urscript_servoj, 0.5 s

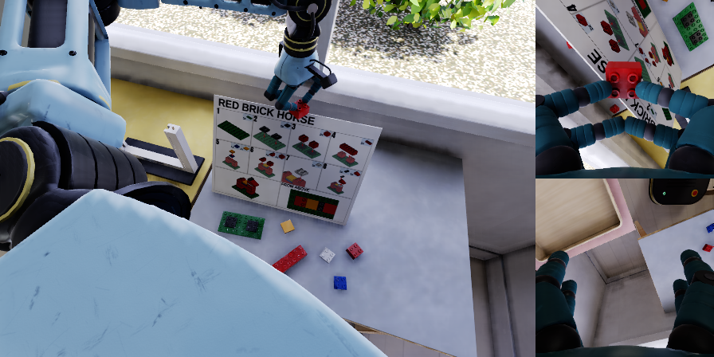R joints 55 129 -40 127 -61 93 99, 260 -441 448, 0 0 -100, 0 100 0, 112, tips 19 -66 131, 19 66 131, -19 66 131, -19 -66 131. L joints 113 58 -118 105 -81 79 -149, 470 276 312, 0 0 -100, -98 20 0, 19, tips 19 17 110, 19 -19 110, -19 -6 104, -19 6 104. Torso joints 824. Base. Head 40 60. Camera 105 41 727, 38 32 -87, 64 -77 0
servoj([0.9602, 2.2440, -0.7000, 2.2191, -1.0580, 1.6247, 1.7237]) # right
rq_move(0) # right
set_thumb([0.019, -0.066, 0.131]) # right
set_index([0.019, 0.066, 0.131]) # right
set_middle([-0.019, 0.066, 0.131]) # right
set_ring([-0.019, -0.066, 0.131]) # right
servoj([1.9792, 1.0198, -2.0658, 1.8256, -1.4056, 1.3842, -2.6040]) # left
rq_move(211) # left
set_thumb([0.019, 0.017, 0.110]) # left
set_index([0.019, -0.019, 0.110]) # left
set_middle([-0.019, -0.006, 0.104]) # left
set_ring([-0.019, 0.006, 0.104]) # left
set_torso([0.824])
set_base([0.000, 0.000, 0.0000])
set_head([0.6981, 1.0481])

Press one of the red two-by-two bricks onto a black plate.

servoj([0.9576, 2.2412, -0.6982, 2.2176, -1.0594, 1.6247, 1.7252]) # right
servoj([1.8814, 1.3620, -2.1963, 2.2559, -1.7278, 1.2840, -2.4410]) # left
rq_move(244) # left
set_thumb([0.019, 0.008, 0.103]) # left
set_index([0.019, -0.002, 0.097]) # left
set_middle([-0.019, -0.004, 0.102]) # left
set_ring([-0.019, 0.004, 0.102]) # left
set_base([0.000, 0.000, -0.0002])
